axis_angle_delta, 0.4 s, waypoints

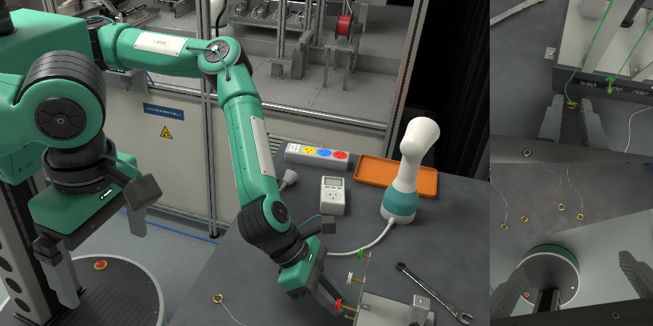R 598 -322 319, 0 0 -100, 0 -100 0, 110. L 832 -43 48, 71 4 -71, 7 -100 1, 19. Camera 899 -569 699, -36 74 -56, 90 44 0

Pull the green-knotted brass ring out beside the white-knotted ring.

right position: 0.0 0.0 0.0; rotation: -0.63 -0.78 -0.05 0.1
left position: -6.7 -0.7 10.5; rotation: -0.77 0.55 0.32 0.1; gripper: 0.0
